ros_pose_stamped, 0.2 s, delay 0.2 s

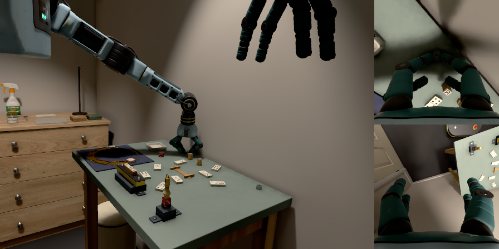R 462 -359 381, 0 0 -100, 0 100 0, 112, tips 19 -66 131, 19 66 131, -19 66 131, -19 -66 131. L 594 305 14, 8 15 -98, 88 -48 0, 13, tips 19 15 131, 19 -15 132, -19 -23 109, -19 23 109. Base. Camera 212 -667 343, 35 91 -20, 94 -35 6
right_pose: {position: {x: 0.4621, y: -0.3591, z: 0.3814}, orientation: {x: 0.000, y: -1.000, z: 0.000, w: 0.001}}
right_gripper: {position: 0.1117}
right_thumb: {thumb_x: 0.0186, thumb_y: -0.0659, thumb_z: 0.1311}
right_index: {index_x: 0.0186, index_y: 0.0657, index_z: 0.1312}
right_middle: {middle_x: -0.0186, middle_y: 0.0657, middle_z: 0.1312}
right_ring: {ring_x: -0.0186, ring_y: -0.0657, ring_z: 0.1312}
left_pose: {position: {x: 0.5940, y: 0.3053, z: 0.0139}, orientation: {x: -0.858, y: -0.506, z: -0.076, w: 0.045}}
left_gripper: {position: 0.0129}
left_thumb: {thumb_x: 0.0193, thumb_y: 0.0145, thumb_z: 0.1310}
left_index: {index_x: 0.0186, index_y: -0.0146, index_z: 0.1318}
left_middle: {middle_x: -0.0186, middle_y: -0.0232, middle_z: 0.1089}
left_ring: {ring_x: -0.0186, ring_y: 0.0233, ring_z: 0.1088}
base: {forward: 0.0000, left: 0.0000, turn_left: 0.000}

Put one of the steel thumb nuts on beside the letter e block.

right_pose: {position: {x: 0.4621, y: -0.3589, z: 0.3814}, orientation: {x: 0.000, y: -1.000, z: -0.001, w: 0.000}}
left_pose: {position: {x: 0.5933, y: 0.3043, z: 0.0222}, orientation: {x: -0.857, y: -0.508, z: -0.075, w: 0.045}}
left_gripper: {position: 0.0000}
left_thumb: {thumb_x: 0.0194, thumb_y: 0.0093, thumb_z: 0.1293}
left_index: {index_x: 0.0186, index_y: -0.0045, index_z: 0.1286}
left_middle: {middle_x: -0.0186, middle_y: -0.0233, middle_z: 0.1089}
left_ring: {ring_x: -0.0186, ring_y: 0.0240, ring_z: 0.1083}
